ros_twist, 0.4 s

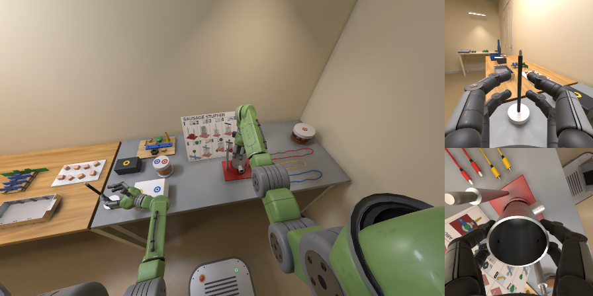R 620 -212 183, 0 1 -100, -85 52 0, 70, tips 19 -44 147, 18 42 146, -18 42 146, -18 -45 146. L 497 439 174, 39 92 0, 92 -39 0, 26, tips 18 21 146, 18 -21 147, -18 -21 147, -18 21 147. Base. Camera 112 -15 819, 65 -12 -75, -18 -98 0

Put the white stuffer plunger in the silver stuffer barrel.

right_twist: {linear: {x: 0.001, y: 0.000, z: -0.024}, angular: {x: 0.00, y: 0.00, z: 0.00}}
right_gripper: {position: 0.055}
right_thumb: {thumb_x: 0.000, thumb_y: 0.000, thumb_z: 0.000}
right_index: {index_x: 0.003, index_y: 0.000, index_z: 0.000}
right_middle: {middle_x: 0.003, middle_y: -0.001, middle_z: 0.000}
right_ring: {ring_x: 0.003, ring_y: -0.001, ring_z: 0.000}
left_twist: {linear: {x: 0.000, y: 0.000, z: 0.000}, angular: {x: 0.00, y: 0.00, z: 0.00}}
left_gripper: {position: 0.026}
left_thumb: {thumb_x: 0.000, thumb_y: 0.000, thumb_z: 0.000}
left_index: {index_x: 0.000, index_y: 0.000, index_z: 0.000}
left_middle: {middle_x: 0.000, middle_y: 0.000, middle_z: 0.000}
left_ring: {ring_x: 0.000, ring_y: 0.000, ring_z: 0.000}
cmd_vel: {linear: {x: 0.000, y: 0.000}, angular: {z: 0.000}}
